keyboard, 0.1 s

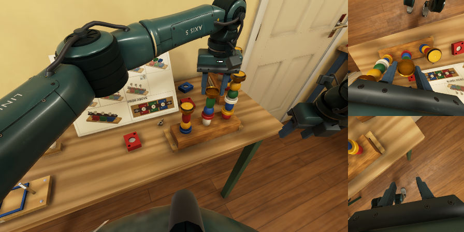R 343 360 296, 2 97 25, 100 0 -5, 53. L 120 296 417, 1 100 0, -99 1 10, 45. Base. Camera 502, 0 70 72, 100 0 0

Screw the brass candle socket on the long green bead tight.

L> e7 x5
